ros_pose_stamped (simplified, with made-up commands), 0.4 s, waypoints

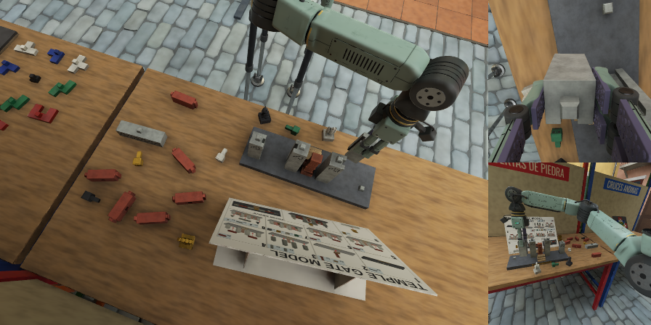R 699 356 171, -2 -1 -100, 99 -16 -2, 39. Base. Camera 1093 126 761, -36 -8 -93, -34 94 5
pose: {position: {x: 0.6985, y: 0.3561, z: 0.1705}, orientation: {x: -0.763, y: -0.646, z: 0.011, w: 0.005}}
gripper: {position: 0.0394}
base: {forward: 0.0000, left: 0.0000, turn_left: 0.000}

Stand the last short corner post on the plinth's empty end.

pose: {position: {x: 0.7597, y: 0.4176, z: 0.1351}, orientation: {x: -0.711, y: -0.704, z: 0.003, w: 0.005}}
gripper: {position: 0.0297}
base: {forward: 0.0003, left: -0.0005, turn_left: 0.000}
